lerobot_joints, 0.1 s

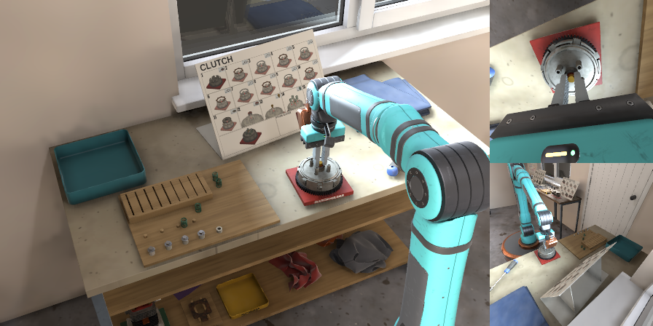R joints 28 2 109 0 68 -2, 589 -275 88, 0 1 -100, 43 90 0, 12. Camera -161 671 1103, 57 -50 -65, -68 -74 -2
{"j1.pos": 27.6, "j2.pos": 2.0, "j3.pos": 109.4, "j4.pos": 0.3, "j5.pos": 68.5, "j6.pos": -2.4, "grip.pos": 11}

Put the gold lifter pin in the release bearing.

{"j1.pos": 27.5, "j2.pos": 2.0, "j3.pos": 109.3, "j4.pos": 0.3, "j5.pos": 68.6, "j6.pos": -2.4, "grip.pos": 25}
